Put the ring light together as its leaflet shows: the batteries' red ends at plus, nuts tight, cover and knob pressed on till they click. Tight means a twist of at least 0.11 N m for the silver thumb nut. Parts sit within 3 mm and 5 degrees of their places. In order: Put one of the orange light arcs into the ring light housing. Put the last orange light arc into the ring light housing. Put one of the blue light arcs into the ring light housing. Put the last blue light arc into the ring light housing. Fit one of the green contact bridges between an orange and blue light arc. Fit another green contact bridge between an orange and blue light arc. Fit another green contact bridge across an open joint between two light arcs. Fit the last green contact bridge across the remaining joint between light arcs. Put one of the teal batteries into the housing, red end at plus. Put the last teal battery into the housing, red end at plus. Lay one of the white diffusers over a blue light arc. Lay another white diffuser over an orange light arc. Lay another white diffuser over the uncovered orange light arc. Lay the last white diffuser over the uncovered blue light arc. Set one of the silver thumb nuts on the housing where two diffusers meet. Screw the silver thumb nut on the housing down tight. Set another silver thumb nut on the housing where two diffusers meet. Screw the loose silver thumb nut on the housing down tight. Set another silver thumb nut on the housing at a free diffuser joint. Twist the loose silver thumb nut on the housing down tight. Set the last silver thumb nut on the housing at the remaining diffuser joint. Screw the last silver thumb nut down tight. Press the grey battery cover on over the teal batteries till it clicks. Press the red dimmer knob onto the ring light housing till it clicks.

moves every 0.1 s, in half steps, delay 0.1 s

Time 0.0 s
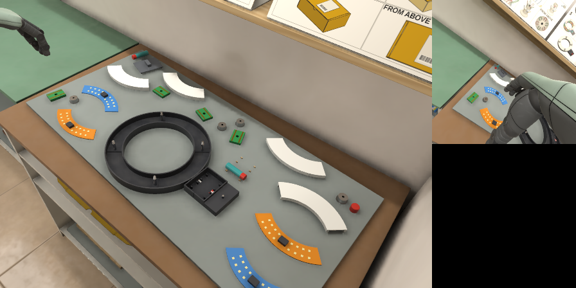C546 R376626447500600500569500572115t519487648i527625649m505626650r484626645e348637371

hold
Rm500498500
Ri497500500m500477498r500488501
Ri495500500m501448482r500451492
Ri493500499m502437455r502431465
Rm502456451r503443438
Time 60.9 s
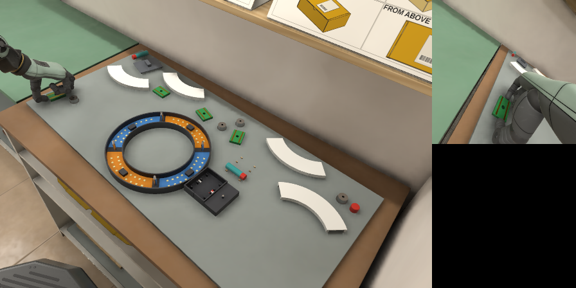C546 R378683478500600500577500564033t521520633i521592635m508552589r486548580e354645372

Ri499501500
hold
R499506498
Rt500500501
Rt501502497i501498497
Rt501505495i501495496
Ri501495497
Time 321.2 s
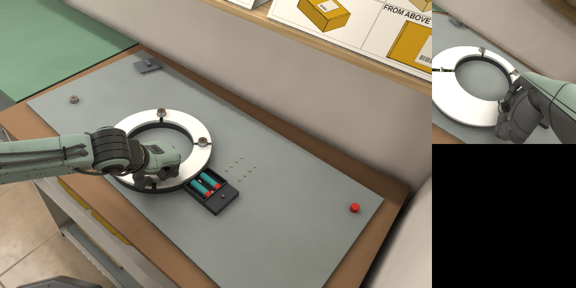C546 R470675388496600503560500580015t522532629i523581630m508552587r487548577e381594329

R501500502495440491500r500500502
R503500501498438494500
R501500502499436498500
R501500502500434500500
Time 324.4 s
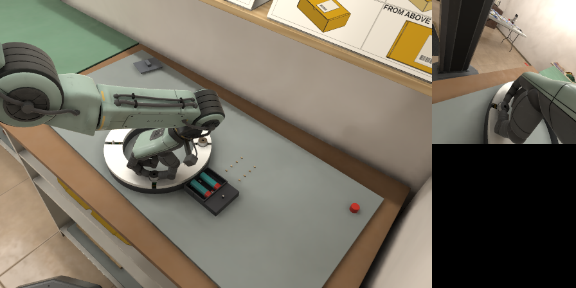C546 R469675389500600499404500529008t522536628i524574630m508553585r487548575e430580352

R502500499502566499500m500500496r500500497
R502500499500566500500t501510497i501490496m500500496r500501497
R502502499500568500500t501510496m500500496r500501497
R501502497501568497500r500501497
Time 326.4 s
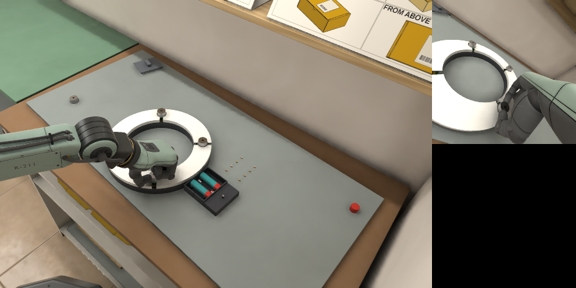C546 R470675387500600501584500554008t522536629i524574630m508554576r487551567e376594326

R498502501498538501500
R500502500498538501500
R500502500498538501500
R498502501498538501500
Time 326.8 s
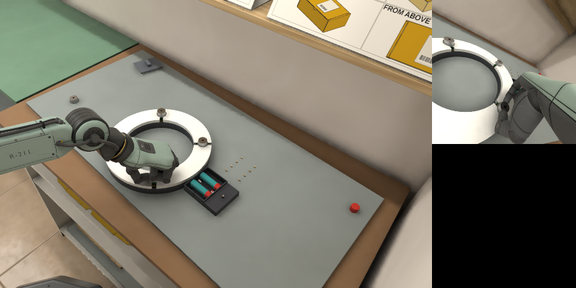C546 R470675387500600501596500527008t522536629i524574630m508554576r487551567e376594324

R498502501498542501500
R500502500498546501500
R500502500498550501500
R498502501498556501500
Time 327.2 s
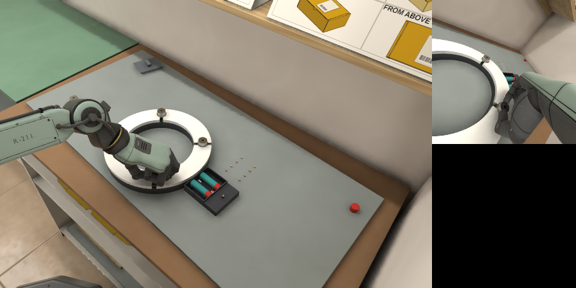C546 R470675387501600500600499492008t522536629i524574630m508554576r487551567e380594326

R498502501498560501500
R500502500499564503500
R501502502499566503500
R499502503499568503500
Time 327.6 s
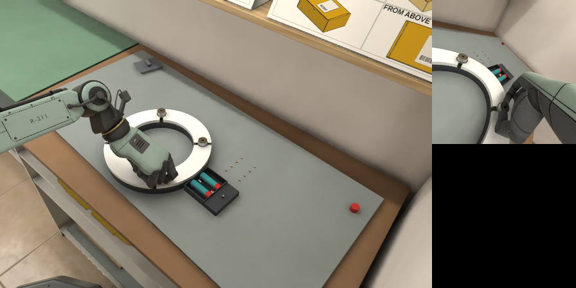C546 R469675387501600501584499446008t522536629i524574630m508554576r487551567e388594336

R499502503499568503500
R499502503499566503500
R501502502500566504500
R501500502500568504500
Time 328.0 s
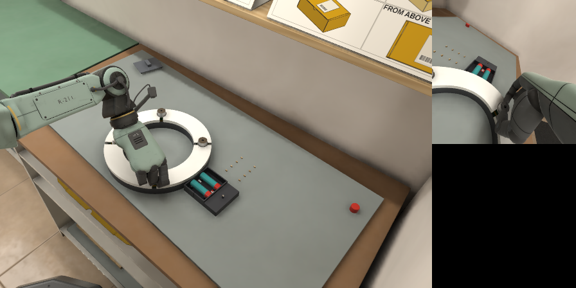C546 R469675387501600501547500411008t522536629i524574630m508554576r487551567e399591348

R501500502499568503500
R501502502499568503500
R501502502501568504500
R501500502501568504500
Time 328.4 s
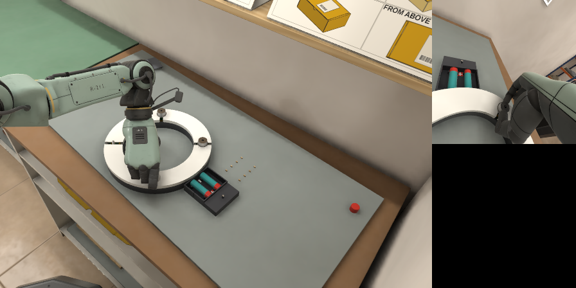C546 R468675388502600500496500400008t522536628i524574630m508554576r487551567e411586360

R501500502501566504500
R501502502501566504500
R501502502501560504500
R501500502501544502500
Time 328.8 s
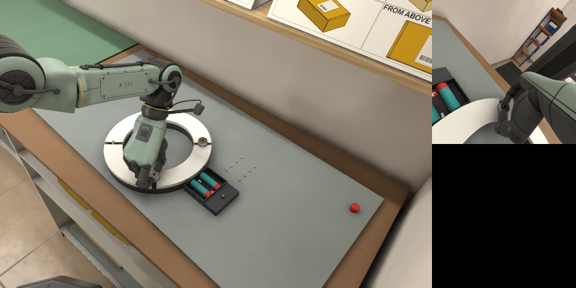C546 R468675388501600500449500414008t522536628i524574630m508554576r487551567e423579366

R503500501501528502500
hold
hold
R500500500500500500500
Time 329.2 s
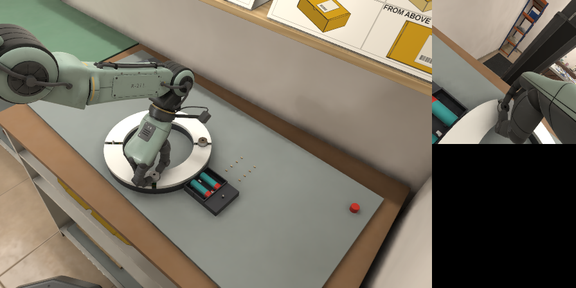C546 R468675388501600499439500421008t522536628i524574630m508554576r487551567e426578367

hold
hold
hold
Rr500501500
R502500499503498501500t501504498i501495498
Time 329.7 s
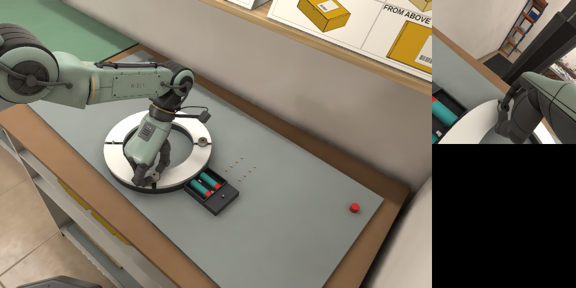C546 R468675388501600499439500421008t522536628i524574630m508554576r487551567e426578367

Rt500499500i500499500r500499500
R502502499503496501500i500501500r500499500
R502502499500494500500t500499500
R499502498500480500500t500499500i500501500
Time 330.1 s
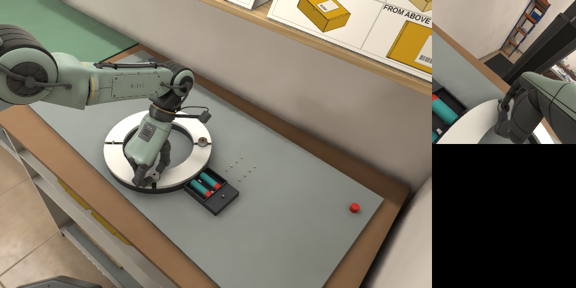C546 R469675388500600500441500419010t522535629i524575630m508554576r487550567e426578366

R499500498500462500500t500498500i500501500
R499500498500448500500t500495501i499504500
R499500498500438500500t500496500
R499500498500434500500t500499500i500503500m500500501r500500501
